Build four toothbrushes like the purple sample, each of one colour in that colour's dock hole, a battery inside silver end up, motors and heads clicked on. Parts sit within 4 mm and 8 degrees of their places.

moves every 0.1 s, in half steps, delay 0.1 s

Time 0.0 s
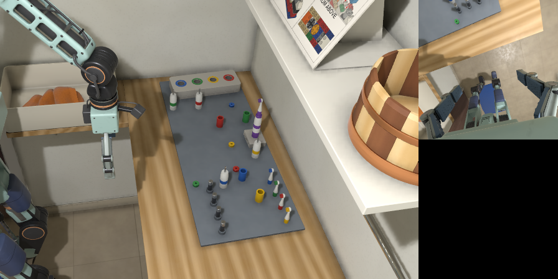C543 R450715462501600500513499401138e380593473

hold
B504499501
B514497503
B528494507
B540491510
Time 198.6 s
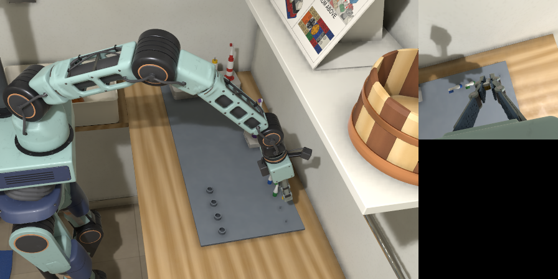C543 R571752475534594507522499402013e480630461

R466468600
R464470601
R465472603
R465474603
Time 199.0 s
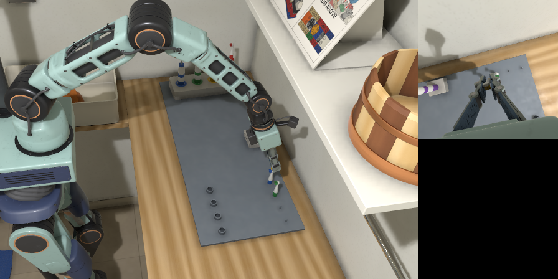C543 R564745497534594507522499402013e475622476

R466476600
R465478603
R465478603
R464478601
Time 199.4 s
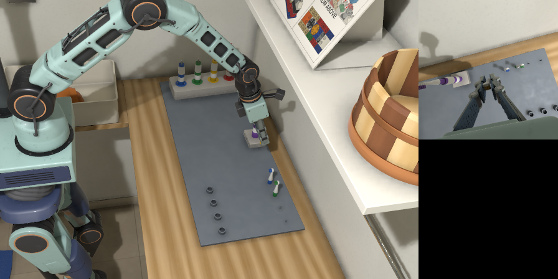C543 R558740517534594507522500402013e471618487

R465478603
R465480603
R464480604
R464480604500498500500
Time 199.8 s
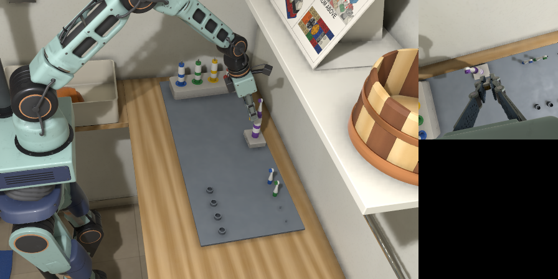C543 R549735542534594507522500402013e464616504

R464480604e483506546
R465482603
R465484603
R464484604
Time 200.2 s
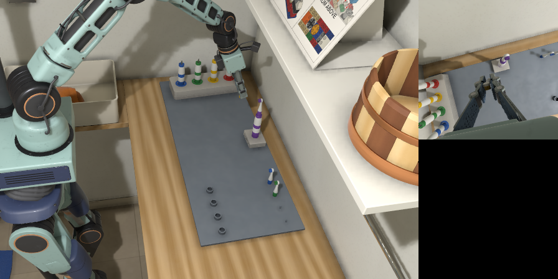C543 R542731565534594507523500403013e460618515

R465484605
R465486605
R464488604
R464490604
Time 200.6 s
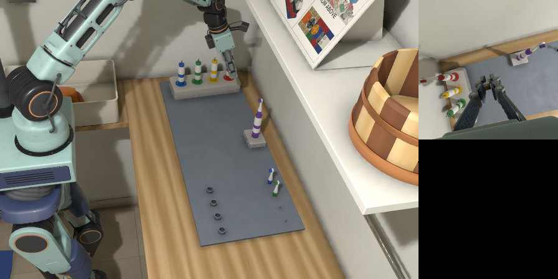C543 R534727588534594507523499403013e457624527

R465492605
R465498603
R466504597
R472514582
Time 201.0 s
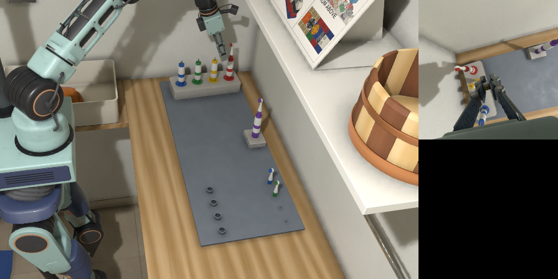C543 R527726610534594507523499403013e454636539

R479524562
R488530537
R495528516
R501518504
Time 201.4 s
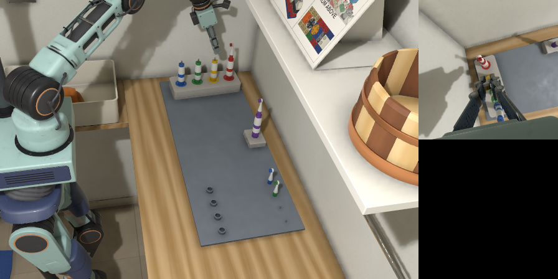C543 R523731622534594507523499403013e453644545

R500508500
hold
hold
hold
